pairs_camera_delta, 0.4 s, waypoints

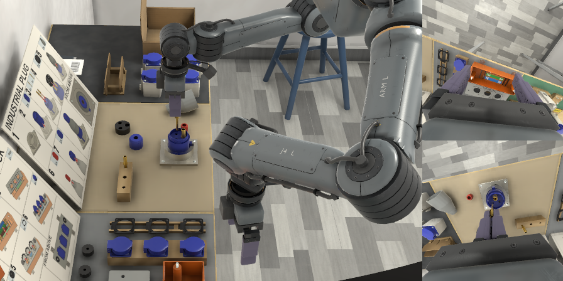R -92 -79 1784, -3 75 66, 3 66 -75, 8. L 61 194 1379, -3 75 66, 21 65 -73, 94. Base. Camera 1271, 3 -75 -66

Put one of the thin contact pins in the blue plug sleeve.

R: position x=-1 y=+4 z=+4 rotation rx=+0.3 ry=+0.3 rz=+0.2 grip=-8 | L: position x=+0 y=+0 z=+0 | base forward=+0 left=+0 turn_left=+0.0
